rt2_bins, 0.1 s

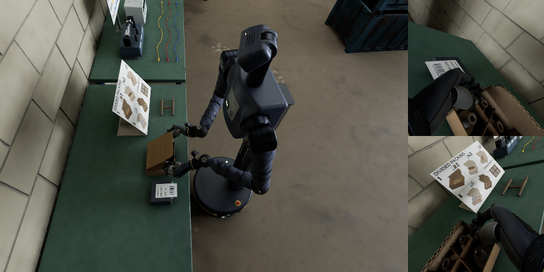R 432 -97 121, 83 28 -48, 25 -96 -12, 1, tips 15 40 124, 24 55 125, 6 55 125, -10 43 56, -22 42 51. L 457 84 120, 74 -59 -32, -59 -80 9, 2, tips 16 -37 124, 24 -54 125, 6 -55 125, -10 -43 56, -22 -42 51. Base. Camera 427 611 1284, -16 -50 -85, -98 20 7

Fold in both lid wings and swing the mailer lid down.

0 128 129 128 128 128 130 255 128 126 128 129 130 128 128 130 128 128 128 128 128 128 128 128 128 128 128 128 128 255 128 128 128 128 128 128 128 128 128 128 128 128 128 128 128 128 128 128
